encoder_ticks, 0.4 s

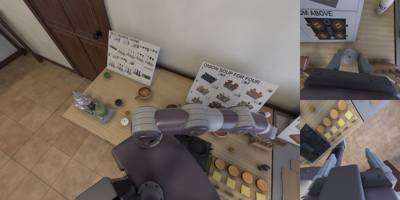R joints 38 -12 15 132 -1 44 -38, 241 -334 1173, 0 -1 -100, 0 -100 1, 94. L joints -34 80 4 47 -33 36 -104, 606 -86 905, 41 12 -90, 30 -95 1, 49. Torso joints 831. Base. Head 55 60. Camera -19 53 1690, 29 41 -87, 82 -57 0
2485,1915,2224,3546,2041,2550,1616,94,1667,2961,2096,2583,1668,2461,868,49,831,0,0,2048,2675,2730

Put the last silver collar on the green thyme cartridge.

2484,1914,2224,3547,2041,2550,1617,94,1685,2737,2149,2780,1692,2467,905,36,831,0,0,2048,2673,2730
